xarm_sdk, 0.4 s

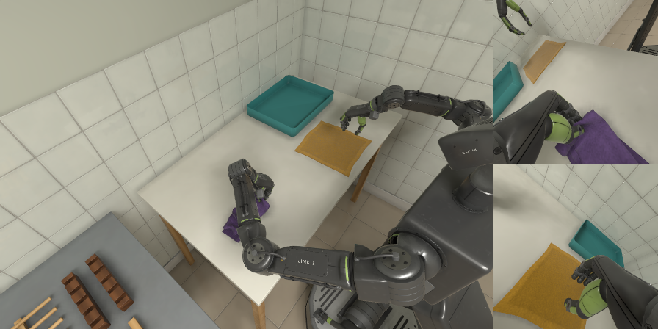R 462 -299 952, 0 0 -100, 99 15 0, 38, tips 15 20 125, 21 73 125, 4 73 125, -12 74 122, -28 76 109. L 528 160 838, 3 14 -99, 18 97 15, 2, tips 15 -36 125, 20 -55 126, 4 -52 127, -13 -48 122, -28 -49 110. Base. Camera 81 563 1722, 53 -40 -75, -66 -75 -6
right.set_servo_cartesian([461.6, -298.6, 952.1, -179.8, -0.3, 98.6])
right.set_gripper_position(338)
right.move_thumb(14.6, 20.3, 124.5)
right.move_index(21.1, 73.5, 125.2)
right.move_middle(3.7, 73.5, 125.4)
right.move_ring(-12.4, 74.1, 121.8)
right.move_little(-27.9, 75.6, 109.0)
left.set_servo_cartesian([527.5, 159.7, 838.3, 171.7, 0.2, 169.8])
left.set_gripper_position(18)
left.move_thumb(15.0, -36.4, 125.5)
left.move_index(20.1, -54.8, 126.4)
left.move_middle(4.1, -52.0, 127.0)
left.move_ring(-12.9, -47.6, 122.2)
left.move_little(-27.7, -48.9, 109.5)
base.move(0.0, 0.0, 0.0)

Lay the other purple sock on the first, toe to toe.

right.set_servo_cartesian([461.2, -298.0, 952.5, -179.9, -0.3, 98.6])
right.set_gripper_position(335)
right.move_thumb(14.6, 20.4, 124.5)
right.move_index(21.0, 73.6, 126.0)
right.move_ring(-13.1, 73.7, 122.0)
right.move_little(-28.1, 75.4, 109.1)
left.set_servo_cartesian([525.7, 171.0, 866.5, 174.6, -0.3, 172.3])
left.set_gripper_position(0)
left.move_thumb(17.6, -63.6, 114.7)
left.move_index(19.6, -39.3, 120.3)
left.move_middle(4.8, -42.8, 122.2)
left.move_ring(-12.8, -47.5, 121.9)
left.move_little(-27.5, -49.3, 109.5)
base.move(0.0, 0.1, 0.0)
